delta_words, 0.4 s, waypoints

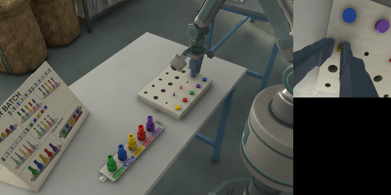R 203 877 1095, -1 100 0, -62 -1 -79, 16. Base. Camera 929, -2 68 73, 100 4 0

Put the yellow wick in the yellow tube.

R right 1 down 3 away 1 tipaway 0 B500500500
